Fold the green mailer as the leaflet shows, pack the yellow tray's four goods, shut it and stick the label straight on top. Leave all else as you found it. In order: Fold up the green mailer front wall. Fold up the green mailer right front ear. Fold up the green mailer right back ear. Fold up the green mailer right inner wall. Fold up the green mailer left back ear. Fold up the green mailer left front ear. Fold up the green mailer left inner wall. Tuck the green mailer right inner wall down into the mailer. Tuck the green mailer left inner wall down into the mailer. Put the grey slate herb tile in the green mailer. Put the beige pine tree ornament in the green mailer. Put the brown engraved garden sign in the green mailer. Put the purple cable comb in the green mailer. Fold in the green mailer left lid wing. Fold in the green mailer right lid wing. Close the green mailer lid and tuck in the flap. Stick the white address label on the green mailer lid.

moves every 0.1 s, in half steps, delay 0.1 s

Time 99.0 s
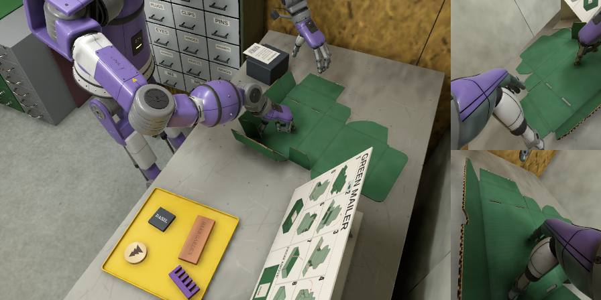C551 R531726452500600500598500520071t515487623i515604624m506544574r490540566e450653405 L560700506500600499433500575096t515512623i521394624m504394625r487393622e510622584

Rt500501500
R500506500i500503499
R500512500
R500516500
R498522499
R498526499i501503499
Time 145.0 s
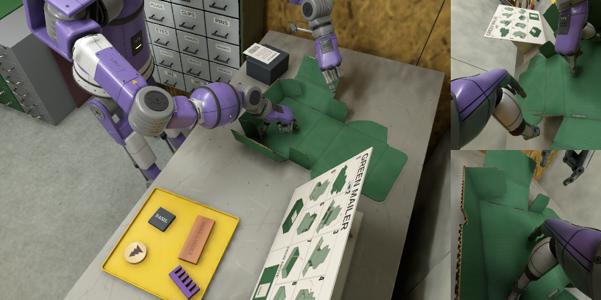C551 R533727452504600501598496521079t515480618i515605624m506544574r490540566e449655406 L573694472536593495507503600042t515493624i515415625m506457573r490460565e522625557

L510510483506538492500t500498500i500501500m500500501
L511510481504538491500t500497500i500503500
L510510483504536491500t500499500i499500500
L509508489502522495500i500499500
L506504496501508498500
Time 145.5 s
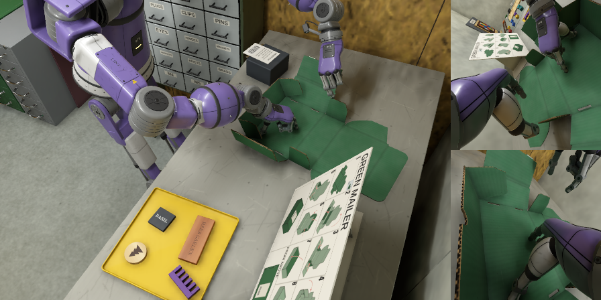C551 R533727452504600501598496521079t515480618i515605624m506544574r490540566e449655406 L575695467540590486539497592039t515491624i515417625m506457574r490460566e523633551

hold
hold
hold
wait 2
L512522499t500497500i500502500e500506487
L521542497t500494500i500506500e500518476
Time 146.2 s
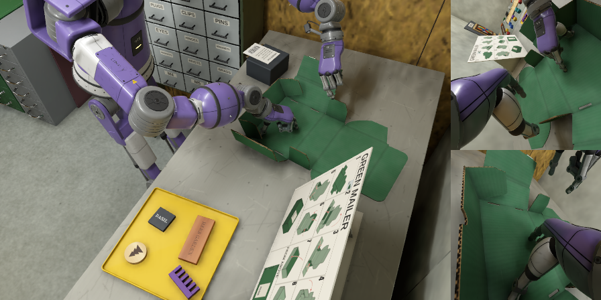C551 R533727452504600501598496521079t515480618i515605624m506544574r490540566e449655406 L575696467540590485540497592039t515491624i515416625m506457574r490460566e523633550

L524552496t500498500i500502500e498528471
R487540494 L523552497t500496500i500505500
L523542497t500497500
L520542496t500496500i500505500
L518534495t500496500i500504500
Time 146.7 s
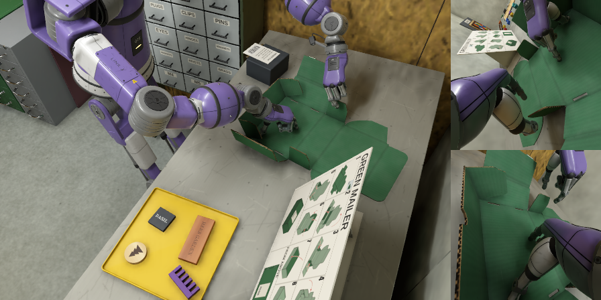C551 R533727452504600501598496521079t515480618i515605624m506544574r490540566e449655406 L580707466540590485540497592030t515485624i515423625m506457574r490460566e522640542

L516532494t500496500i500505500
L516532494t500496500i500504500
L514530493t500496500
L511520496t500493499i500508499m500500499r500500499
L505508498t501487498i502514497m500500497r500500497
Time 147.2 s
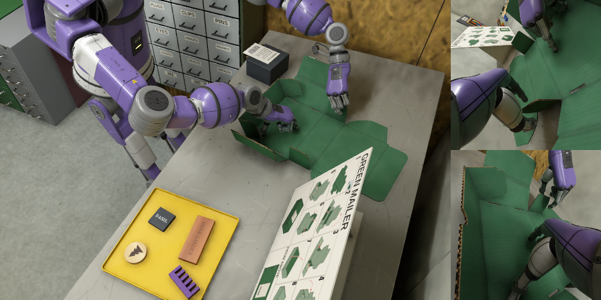C551 R533727452504600501598496521079t515480618i515605624m506544574r490540566e449655406 L583715465540590485540497592021t515479624i515428625m506457574r490460566e521646533

Lt500499500i500501500m500500501r500500501
Lt499502501i499498501m500500501r500500501
Lt499500501i499499501m500500502
hold
Lt500495500i500504500
